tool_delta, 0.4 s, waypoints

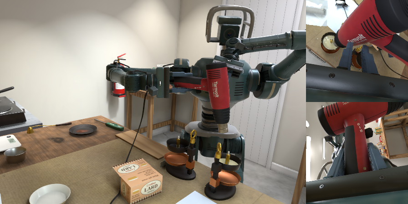R 139 132 822, 100 -5 -1, 5 100 -2, 44. L 252 138 810, -37 66 -65, -92 -21 32, 19. Base. Camera 1394, 1 25 97, 100 -5 0

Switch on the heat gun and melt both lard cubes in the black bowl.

R500498500502500499490 L500500500 B500500500
